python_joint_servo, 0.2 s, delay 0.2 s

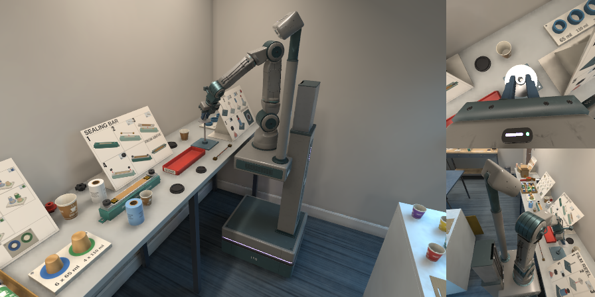R joints -38 -5 4 133 -44 48 -82, 397 147 184, 49 -26 -83, -45 -89 1, 21. Torso joints 424. Base. Camera -351 1408 694, 40 -80 -44, -89 -45 1
arm.servo_j([-0.667, -0.083, 0.063, 2.319, -0.765, 0.837, -1.437])
arm.gripper.move(0.021)
torso.move(0.424)
base.move(0.000, 0.000, 0.000)

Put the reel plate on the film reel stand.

arm.servo_j([-0.657, 0.000, 0.073, 2.388, -0.886, 0.735, -1.273])
arm.gripper.move(0.000)
